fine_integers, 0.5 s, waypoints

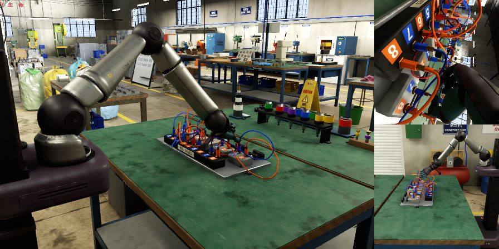R 732 93 106, 81 -14 -57, 17 98 0, 9, tips 17 30 107, 18 64 107, 7 43 74, -10 40 66, -21 39 59. Base. Camera -87 -792 510, 53 80 -27, 84 -55 0
73218,9286,10585,1882,21685,-1004,900,1739,2962,10668,1762,6419,10745,658,4304,7398,-1004,4048,6616,-2141,3886,5940,0,0,0

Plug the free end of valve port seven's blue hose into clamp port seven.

68306,10073,21450,1878,21699,-1009,885,1735,2917,10638,1730,6458,10734,656,4316,7351,-1007,4052,6634,-2093,3924,5899,2,-6,-1
